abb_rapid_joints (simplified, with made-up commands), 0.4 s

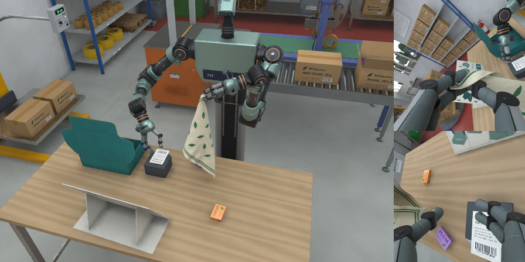R joints -9 48 114 72 -62 104, 477 -281 192, 43 51 -74, 12 -85 -52, 50, tips 0 -34 146, 12 33 147, -12 33 147. L joints 38 -12 127 52 -108 15, 492 1 552, 38 -87 -32, -61 2 -79, 0, tips 0 15 144, 12 3 145, -12 7 144. Torso joints 811. Base. Camera 1626 331 1297, -75 -25 -62, -29 96 -4
T_ROB_R: MoveAbsJ [-8.9,48.3,114.3,71.6,-61.9,103.9], v10, fine, tool0;
T_ROB_R: g_MoveTo 49.9;
T_ROB_R: Set_thumb [0.0,-34.2,145.7];
T_ROB_R: Set_index [11.5,32.8,146.9];
T_ROB_R: Set_middle [-11.5,32.8,146.9];
T_ROB_L: MoveAbsJ [38.3,-12.0,126.9,51.8,-108.1,15.4], v10, fine, tool0;
T_ROB_L: g_MoveTo 0.0;
T_ROB_L: Set_thumb [0.0,15.1,143.8];
T_ROB_L: Set_index [11.5,3.4,145.3];
T_ROB_L: Set_middle [-11.5,7.0,143.6];
Set_torso [811.4];
Set_base [0.0,0.0,0.0];

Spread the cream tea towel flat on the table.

T_ROB_R: g_MoveTo 50.1;
T_ROB_R: Set_thumb [0.0,-34.3,145.9];
T_ROB_R: Set_index [11.5,33.2,146.9];
T_ROB_R: Set_middle [-11.5,33.2,146.9];
T_ROB_L: Set_thumb [0.0,9.4,141.7];
T_ROB_L: Set_index [11.5,8.4,142.0];
T_ROB_L: Set_middle [-11.5,8.7,142.2];
Set_base [0.1,0.0,0.0];
